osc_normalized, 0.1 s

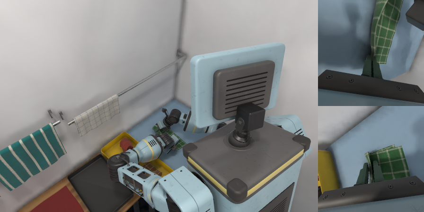R 614 -4 23, 40 36 -84, 14 -93 -34, 14. L 439 -24 29, 20 -47 -86, 12 -86 50, 2. Base. Camera -122 456 1099, 60 -39 -70, -52 -85 2

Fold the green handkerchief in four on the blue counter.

[0.001, 0.009, 0.000, 0.000, 0.000, 0.000, 0.74, 0.000, 0.000, 0.000, 0.000, 0.000, 0.000, 0.95, 0.000, 0.000, 0.000]
